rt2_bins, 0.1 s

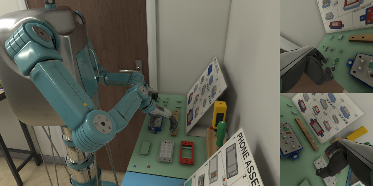R 423 -97 75, 0 0 -100, 100 8 0, 64, tips 15 7 124, 21 86 125, 4 86 125. L 403 203 28, 1 1 -100, -65 -76 -2, 8, tips 18 -30 106, 18 -64 108, 6 -43 74. Base. Camera 328 -820 624, 1 89 -45, 100 -4 -6

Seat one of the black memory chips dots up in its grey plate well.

0 129 120 130 128 128 119 84 128 128 128 128 128 128 128 128 128 128 127 129 128 128 116 231 128 128 128 128 128 128 128 128 128 128 128 128
